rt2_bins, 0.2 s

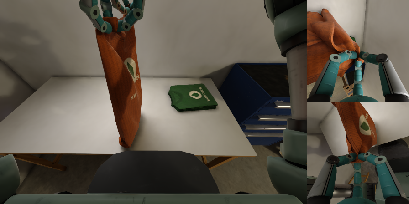R 355 83 1404, 32 34 -88, -76 -47 -46, 5, tips 0 -12 145, 8 3 142, -10 5 143. L 583 84 1405, 49 -17 -85, 79 50 36, 3, tips 0 10 144, 8 -4 143, -7 -4 143. Base. Head 0 48. Camera 105 1 1455, 67 0 -75, 0 -100 0

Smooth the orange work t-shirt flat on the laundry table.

0 128 128 142 128 128 128 244 128 128 128 128 128 128 128 128 128 128 128 142 128 128 128 238 128 128 128 128 128 128 128 128 128 128 128 128 128 128
